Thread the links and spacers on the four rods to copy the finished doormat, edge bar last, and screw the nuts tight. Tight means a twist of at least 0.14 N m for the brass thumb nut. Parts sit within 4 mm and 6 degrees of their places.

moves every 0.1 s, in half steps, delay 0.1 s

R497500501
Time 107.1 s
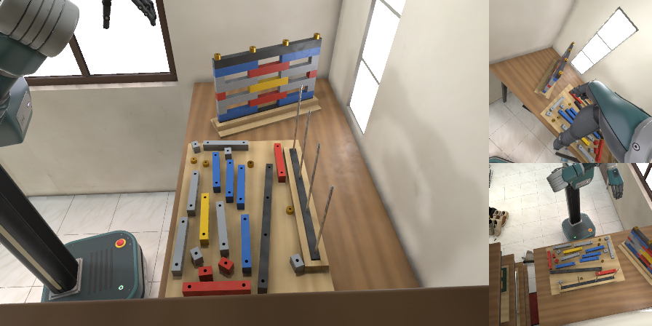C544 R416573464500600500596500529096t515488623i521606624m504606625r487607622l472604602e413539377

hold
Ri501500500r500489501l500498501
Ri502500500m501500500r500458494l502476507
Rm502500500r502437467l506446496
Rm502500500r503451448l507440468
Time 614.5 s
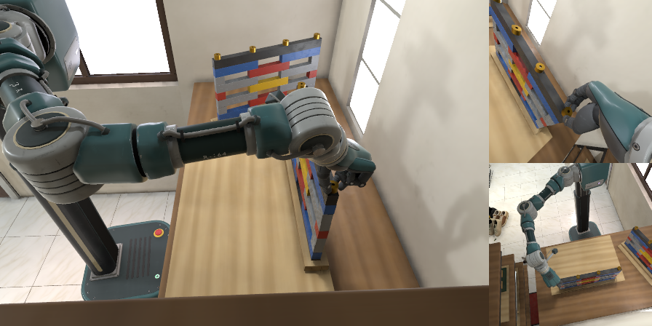C544 R535609352500600501588500547013t513533624i524562625m506561625r490540559l479539554e433565325

R497498501500524500500t505524490l500501498e492490493
R497498501498524499500t506525490m500488494
R496498500498524499500t507527488i497486495m500486493r500501499l500501499
R497498501500520500500t508528488i497485495m499485493
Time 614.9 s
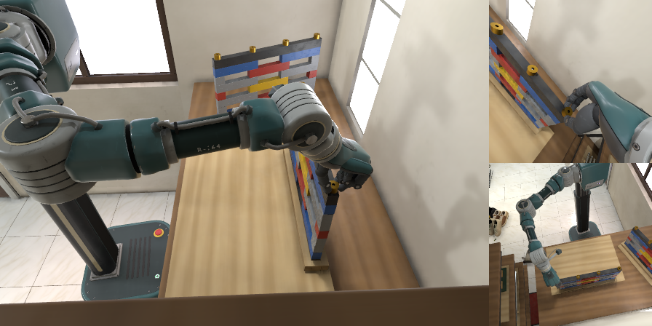C544 R535609352500600501595500532012t512534624i524562625m507561625r490541557l478541552e432563324

R497498501500512500500r499501499l500501499
R497498501t510528488r499501499
hold
hold
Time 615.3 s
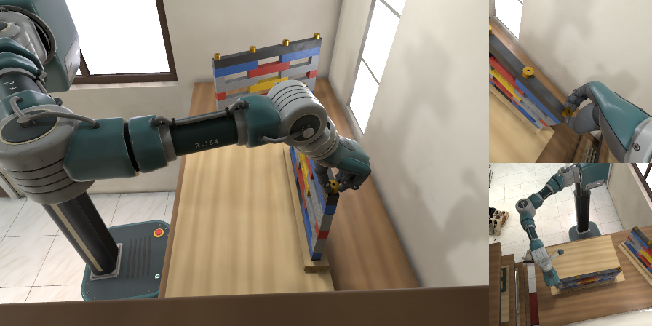C544 R535609352500600501596500527012t511534624i524561625m506560625r490542556l478542551e431563324

R496498503498508499500
R496498503498516499500
R496498503498520499500t511529488i497485494r500501500
R496498503500520500500
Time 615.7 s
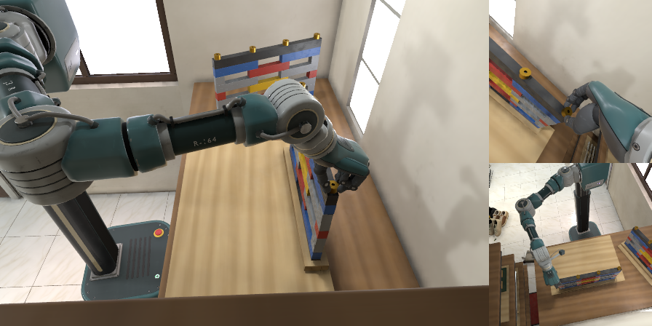C544 R535609352501600501598499518011t511534624i524561625m505559624r490542556l478542551e431562323

R495498504500514500500
Rt512528488i496483494m500488494
hold
R497498505t512527488i496481493m500490495
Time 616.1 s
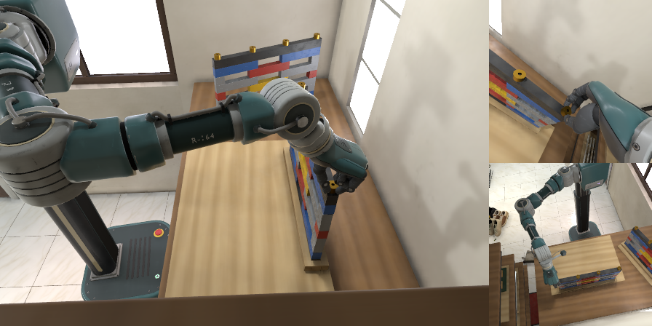C544 R534609351501600501599499512010t513535624i525563626m506557624r490543556l478542551e430562323

Rt509521492i497485495m500493496
Rt503507498i499495499m500498499
R497496505500496500500t499500500i499501500m500501500
R497496505500474500500t500499500i499501500m500502500
R497498505500450500500t500499500i500502500m500502500
R499498506500438500500t501498500i500502500m500503500
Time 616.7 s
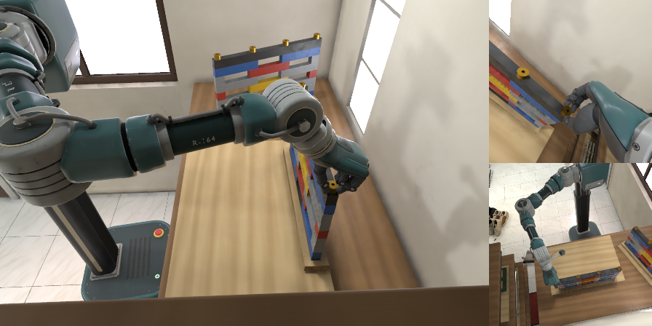C544 R534609351500600501596499529015t512533624i525565626m506560624r490543556l478542551e431563323

R500500504500440500500t501494499i500504499m500505500r500499501l500499501
R498498504501460498500t502494500i499502500m500507501r500498504
Rt502495500i499500500m501505501l500499504
R496496500500498500500t502499501i499499500r500499507l501499503
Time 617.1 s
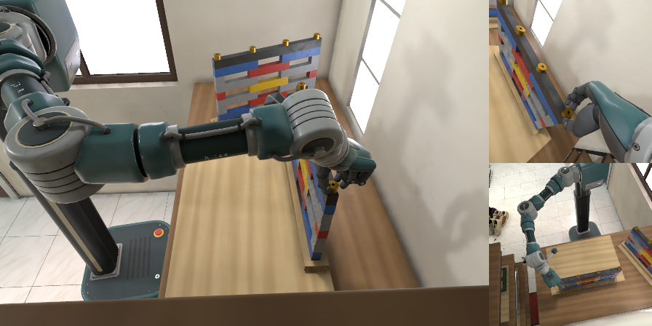C544 R535609352501600501583499555026t514527624i524568626m506567625r490541559l478540552e434565326

R496498500t501503500i500495499m500498500r500499507l501499507
Rt501505500i500493499m500495500
Rt500505500i500494500r500500502
Ri500498500m500495500
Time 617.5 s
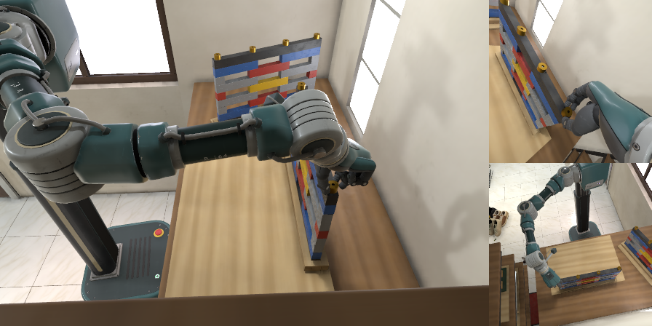C544 R535609352501600501583499555018t515530624i524562626m506563625r490540566l479539559e434565326

Rt500498500i500501500m500495500
Rt500498500m500495500
Rt501511497i499493498m500496498r500500499l500500499
Rt502521494i498488497m499493496r500500497l500500497
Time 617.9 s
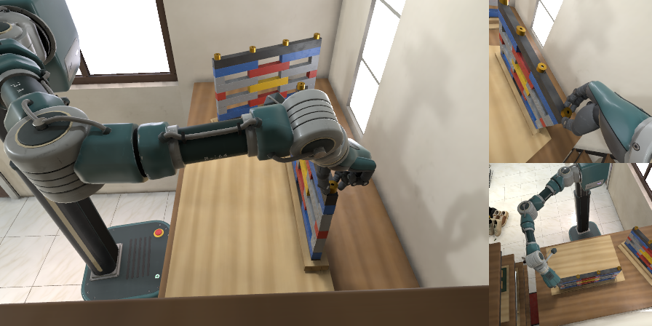C544 R535609352501600501583499555016t515530624i524562625m506559626r490540566l479539559e434565326

Rt501515496i499492498m500495497l501500497
Rt501516495i498491497m500493496r500500497
R496498503500502500500t502518494i498489496m500492496r500500497l501501498
R496498503500510500500t502520493i498488496m499491496l500500498
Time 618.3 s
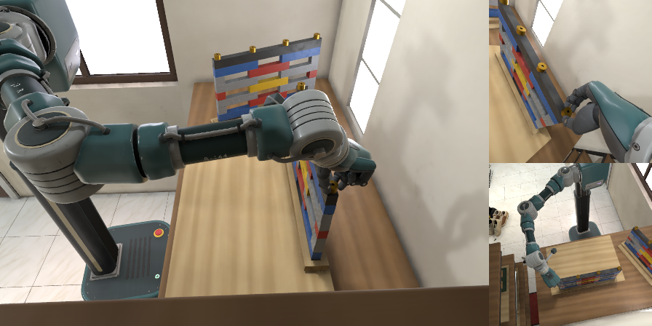C544 R535609352500600501584499555013t515532624i524561625m506560625r490540562l479540556e434565326

R495498502500518500500r500500497l500500498
R495498502500524500500l500500498
R496498503498524499500r500501497l500501498
R496498503498524499500e496490495
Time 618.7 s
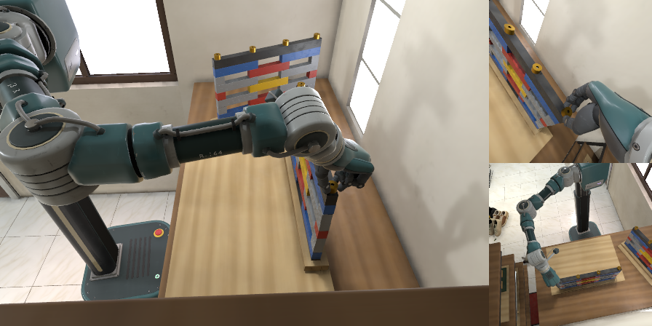C544 R535609352501600501591499542012t513533624i525561625m506560625r490540559l479540553e432564324

R497498501500524500500
R496498500500524500500t506519493r500501498l500501498
R497498501500524500500
Rt507522492i496487495m500490495r500501499
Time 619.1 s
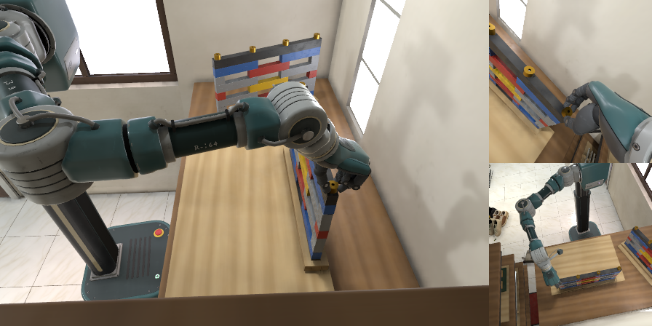C544 R535609352501600501597499526012t512533623i525561625m505560625r490541557l478542551e431562323

R497498501500506500500t508524490i496485494m500488494r500502499
Rt509527489i496484494m500487494
hold
R496498503498502499500t510527489
R496498503498508499500i496483493r499500500
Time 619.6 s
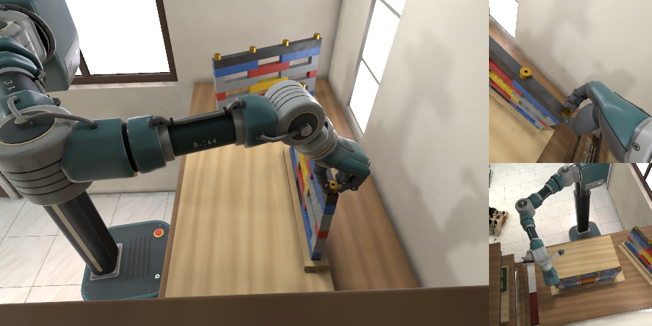C544 R535609352501600501597499523012t512533623i524561625m506559625r490543556l478542551e431562323

R496498503500516500500
R495498502500522500500
R496498503500522500500
Rt511528488
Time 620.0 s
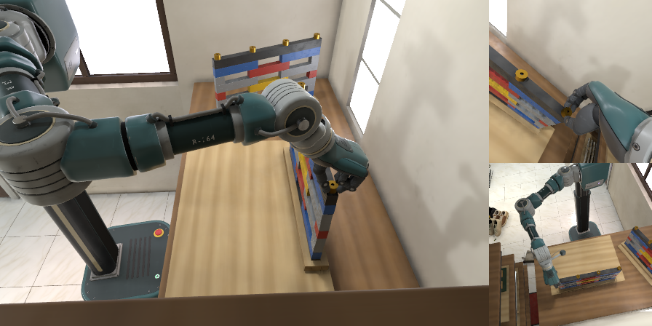C544 R534609352501600501599499512011t511533623i523561625m506559625r490543556l478542551e430562323

hold
hold
Rt507515495i499491497m499494497
Rt500499500i500499500m500499500
Ri500501500m500501500
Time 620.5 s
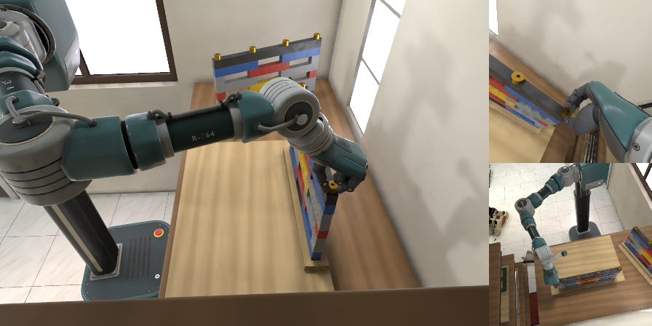C544 R535609352501600501600499509013t511532623i524561625m506559625r490543556l478542551e430562323

Rt500499500i499502500m500502500
R496498503500502500500t501499500i499502500m500502500
Rt501498500i500502500m500503500
Rt502494500i500505499m500507500r500499504l500499503
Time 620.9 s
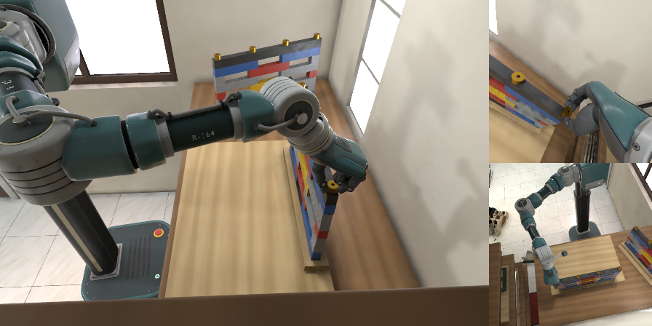C544 R535609352501600501600499508018t511530624i523564626m506562625r490543556l478542551e430562323

Rt503495501i500505500m500507500
Rt503497501i500503500m500504500r501497504l501498506
Rr500499505l500500503
R496486503t502500500r500499505l500500503
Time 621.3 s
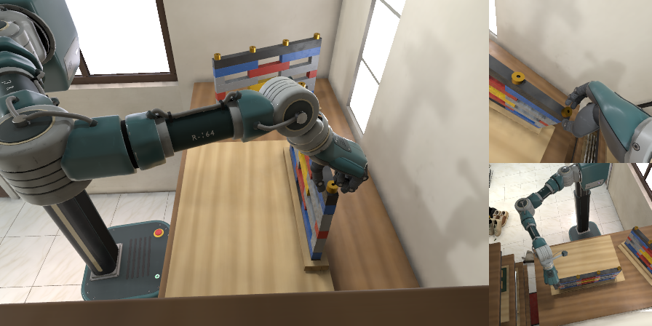C544 R535609352501600501600499508028t514526624i523568625m506568625r490540561l478540556e430562323

R495466504r500500504
R496460511500492500500l500500502
R497474521500480500500r500500502l501500501
R497490530497468501500r500500501l501500501
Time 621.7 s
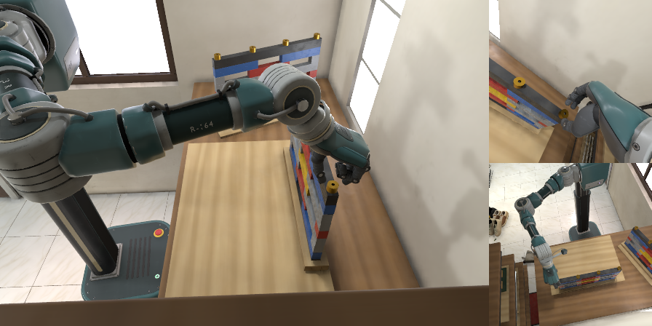C544 R534603354501600501599499514028t515526624i524568625m506568625r490540566l478540558e431561323

R499496536498462499500
R497498539500460500500l500499501
R494500540500462500500
R496498541500462500500
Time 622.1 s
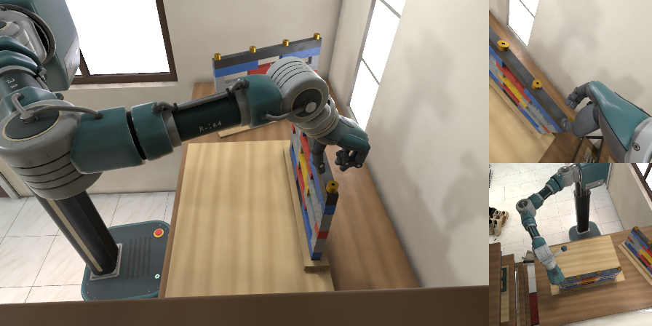C544 R534603361501600500591499540028t515526624i524568625m506568625r490540566l478539559e434562325

R496498541500460500500e521500516
R495498538500460500500e523500517
R495496538500460500500e524504522
R497498539500460500500e527508526
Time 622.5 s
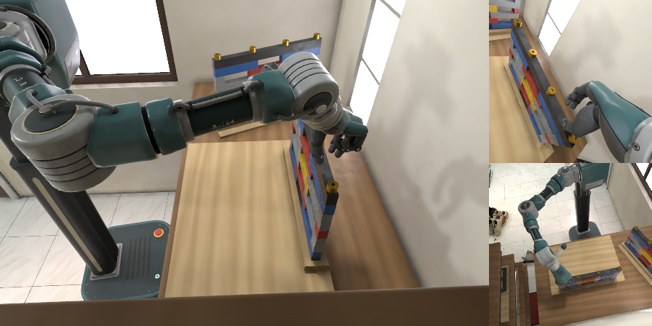C544 R534603369501600500576499565028t515526624i524568625m506568625r490540566l478539559e438562329

R496498541500460500500e527508529
R496498541500462500500e529504530
R495498538500462500500
R495500538500462500500
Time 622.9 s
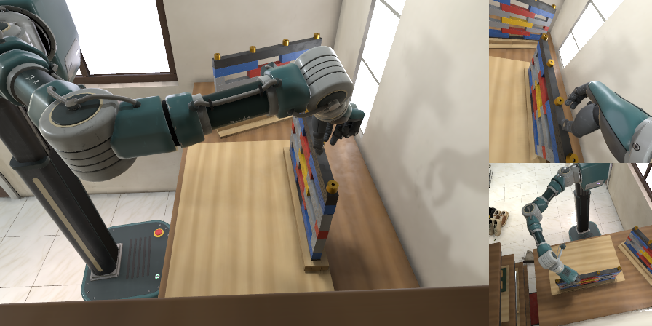C544 R534603377501600500555499583028t515526624i524568625m506568625r490540566l478539559e443563335

R496500537500462500500
R496502532500468500500
R495508525500478500500
R495512513500488500500
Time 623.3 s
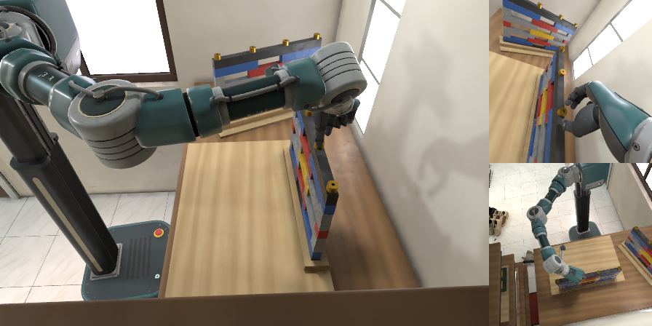C544 R534604383501600501535499594028t515526624i524568625m506568625r490540566l478539559e448564341

R496506507
hold
hold
R497500501500528500500t500502500i500499500
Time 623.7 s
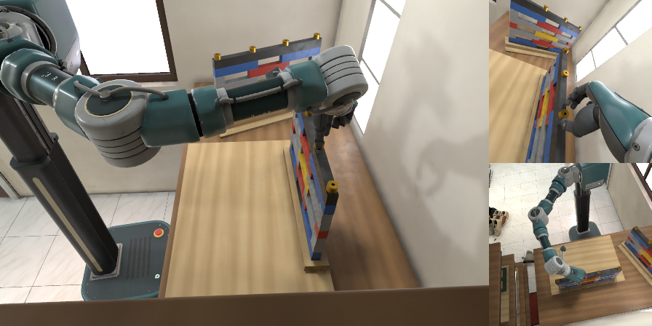C544 R534605383501600501533499594028t515526624i524568625m506568625r490540566l478539559e449565341

R497502501500556500500t500507498i500497499m500497499r500500498l501500499
R494502499500570500500t500502500i500499500m500499500r500501500l501500500e462490454
R495502502501566498500t500498500r500500501
R496508503501544498500m500501501r500500501l500500501
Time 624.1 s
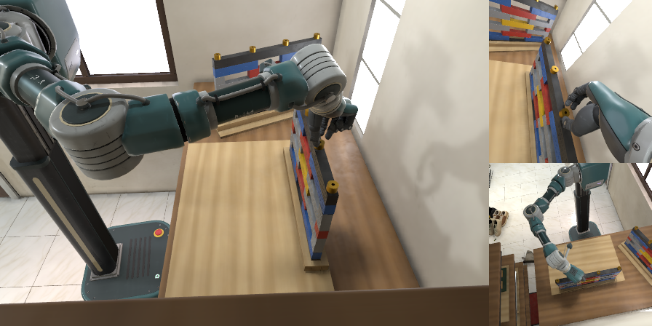C544 R533606383501600501570499572024t515528624i524567625m506567625r490540566l479539559e442563333

R498518504
R499516502
R497510501
hold
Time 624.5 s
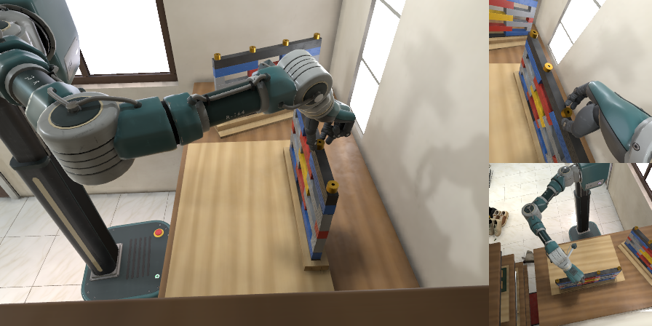C544 R534609383501600501575499566026t515526624i524567625m506568625r490540566l479539560e441564332

hold
hold
Rt500504501i500495500m500495500
hold
Rt500505500i500495500m500495500
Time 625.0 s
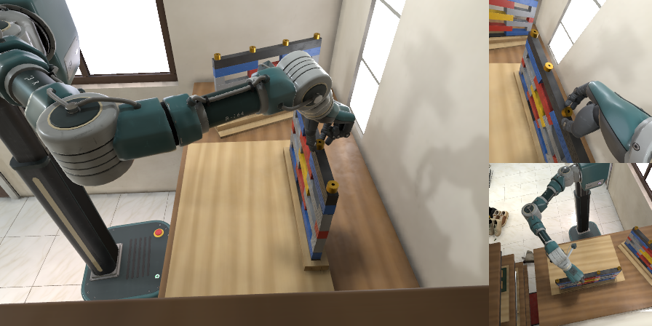C544 R533609383501600501575499566022t515528625i524565625m506565626r490540566l479539560e441564332

Rt500506500i500499500m500495500
Rm500494500
Rt500505498i500496499m500497498
Rt501516494i499490497m499493496r500500497l500500498
Rt502522491i498488496m499490494l501500497
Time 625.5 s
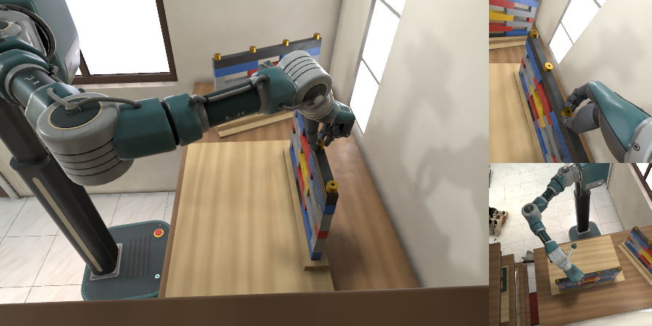C544 R533609383501600501575499566015t515532625i524562625m506561626r490540566l479539560e441564332

Rt502521492r500500497
Rt502521492i498488496m500489495r500500497l501501497
R496498503498506499500t502521492r500500497
R496498503498514499500t502522492i498487496r500500497l500500498
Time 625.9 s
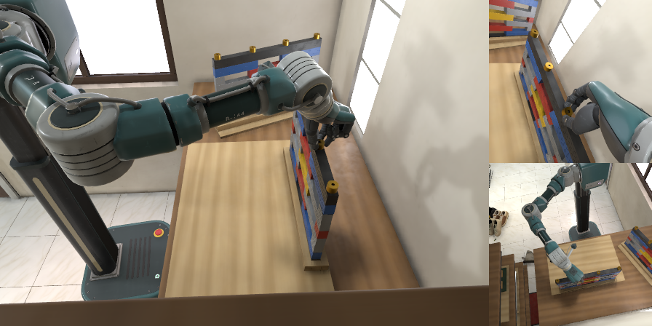C544 R533609383501600501575499566013t515533624i524562625m506561625r490540562l479540556e441564332

R496498503500522500500r500500497l500500498
R497498501500524500500t503523491l500500498
R497498501500524500500t504524491m499488495r500501497l500501498
R497498501500524500500t505525490i497488495l500501498
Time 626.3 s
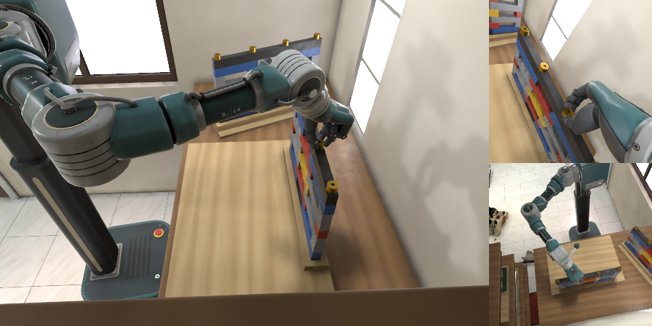C544 R533609383501600501584499554013t513533624i525560625m506561625r491540559l479540553e440563331

R497498501500526500500t506526489i497487495m499486494
R497498501498526499500t507528488i497486494m500486493r499501499l500501499
R497498501498520499500t508529488i496485494m500486493
Ri496485494m500485493r499502499
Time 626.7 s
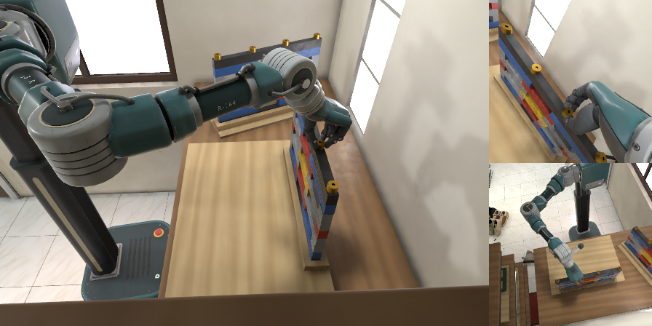C544 R533609383501600500592499539011t512534623i525560625m506561625r490541557l478542551e439562330

Rt509528488
hold
hold
R497498501500508500500t510528488
R497498501502516501500
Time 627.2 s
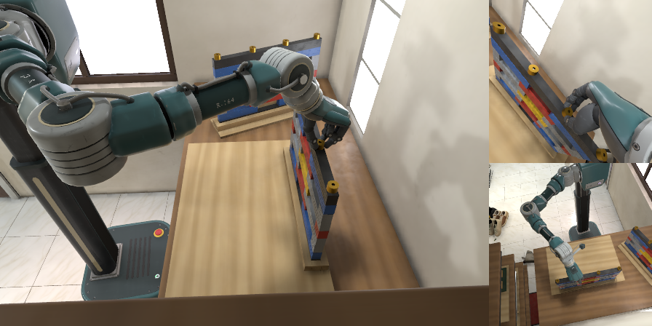C544 R533609383501600500593499536011t511534624i525560625m506561625r490543556l478542551e439562330

R497498501502520501500t511529488
R497498501500520500500
hold
Rt513529487i496485494
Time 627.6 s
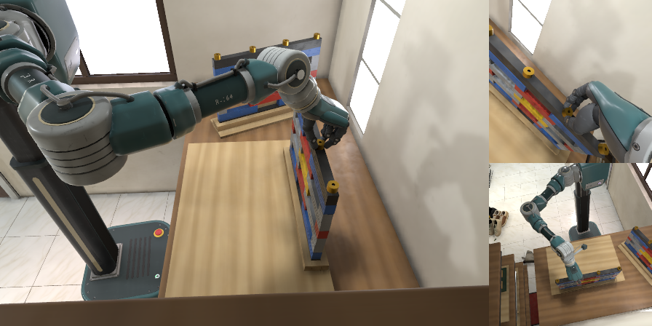C544 R533609383501600501597499524011t511534624i525560625m506561625r490543556l478542551e439562331

hold
hold
R496498498t507515495i498492497m500492496
R496496498499498502500t499500500i501500500m500499500
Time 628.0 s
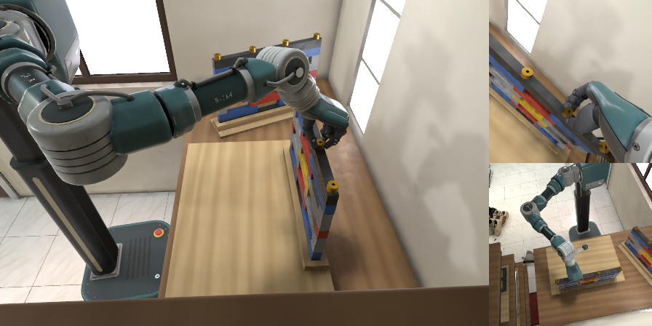C544 R533609383501600501597499524012t511534624i525560625m506561625r490543556l478542551e439562331

R498498499499470502500t500499500i500501500m500501500
R498498499500438500500t500498500i499501500m500501500e507502504
R500498500501434498500t501499500i499502500m500502500
R499498502501460498500t500498500i500502500m500503500
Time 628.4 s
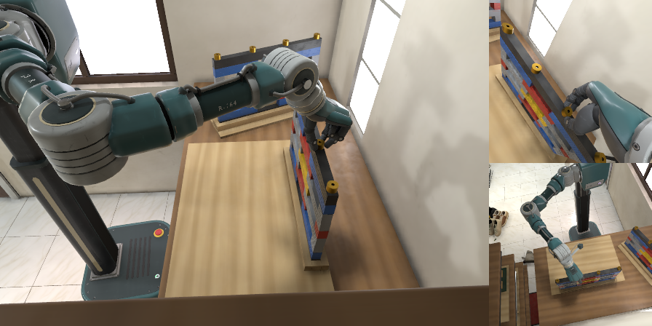C544 R533609383501600501585499553017t510532624i525564626m506563626r490543556l478542551e440562331

Rt502495500i499504499m500504499r500500503l501498502
Rt503495501i499504500m500503500r500499504l501497503
Rt504505500i499496500m501495500r500498509l501498508
Rt503505500i500496500m501496500l500499507
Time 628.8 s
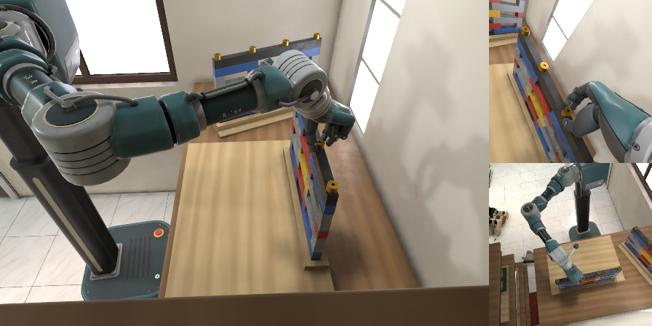C544 R534609383501600501581499559022t513529624i524566625m506565625r490541561l479539555e440563331

Rt502506500i500495500m500495500r500499505
Rt501499500i499500500m500495500
Rm500497500
Rt501511497i499495499m500496498r500500499l501500499
Rt502522493i499490497m499493496r500500497l501500497
